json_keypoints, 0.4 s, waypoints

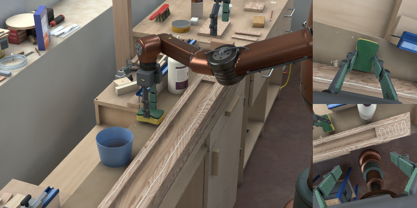R 510 -14 1258, 0 0 -100, 0 -100 0, 138. L 713 197 974, -1 -1 -100, -2 -100 1, 48. Camera 0 1770 2021, 34 -79 -51, -92 -39 -2
{"right": {"points": [510.6, -13.9, 1377.5, 510.5, 65.2, 1257.6, 510.5, -92.8, 1257.5]}, "left": {"points": [714.0, 197.6, 1093.7, 712.6, 162.9, 973.9, 713.7, 230.6, 973.5]}}

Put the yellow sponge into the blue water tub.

{"right": {"points": [510.0, -12.9, 1377.7, 510.0, 66.2, 1257.7, 510.0, -91.8, 1257.7]}, "left": {"points": [713.3, 182.6, 1074.4, 713.1, 148.1, 954.7, 713.7, 214.9, 954.0]}}
